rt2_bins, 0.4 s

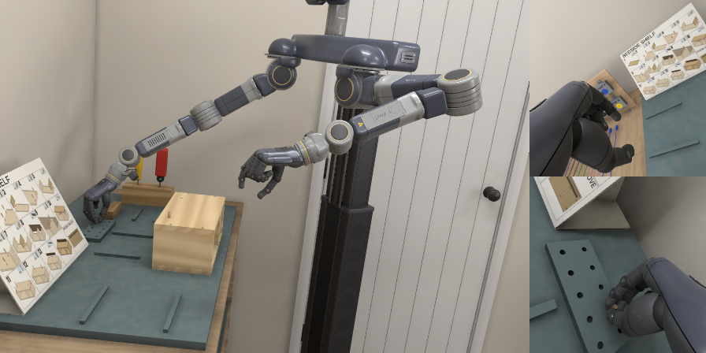R 663 -332 53, 0 1 -100, 99 14 0, 0, tips 15 38 124, 24 52 125, 6 52 126, -10 40 64, -21 39 58. L 441 313 346, 40 -14 -91, -86 30 -42, 22, tips 15 -21 124, 15 -73 125, 7 -43 74, -10 -40 66, -21 -39 59. Base. Camera 1006 1330 678, -49 -84 -25, -87 48 10

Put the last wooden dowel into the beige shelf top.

0 129 128 134 128 128 128 255 128 128 128 128 128 128 128 128 128 128 128 127 128 128 128 128 128 128 128 128 128 196 128 128 128 128 128 128 128 128 128 128 128 128 128 128 128 128 128 128
